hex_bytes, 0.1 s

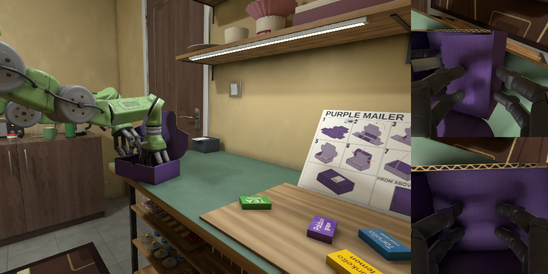R -195 279 862, 0 100 0, -83 0 55, 42, tips 19 -29 147, 18 29 147, -18 29 146, -18 -30 147. L -307 220 936, 39 88 -27, -73 48 49, 40, tips 19 29 147, 18 -28 146, -18 -28 146, -18 29 147. Base. Camera 1136, 0 16 99, 100 -1 0

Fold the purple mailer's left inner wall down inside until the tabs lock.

8007FA802800800800A1C8008008008008008008008008008008008007FD7FF83F7237F4806A85800800800800800800800800800800800800800800800
